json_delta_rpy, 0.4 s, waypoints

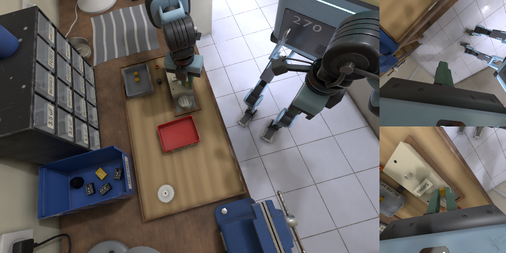R 461 -275 963, 2 0 -100, -40 92 0, 15. L 426 55 1085, 0 0 -100, -100 -4 0, 0. Base. Camera 720 6 1532, -22 -28 -93, -61 79 -9

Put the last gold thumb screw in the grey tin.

{"right": {"position": {"x": -0.6, "y": -0.6, "z": 0.1}, "rotation": {"roll": -0.9, "pitch": 0.2, "yaw": 52.8}, "grip": 0.10}, "left": {"position": {"x": -0.1, "y": -0.4, "z": 0.3}}, "base": {"forward": -0.1, "left": -0.1, "turn_left": 0.0}}
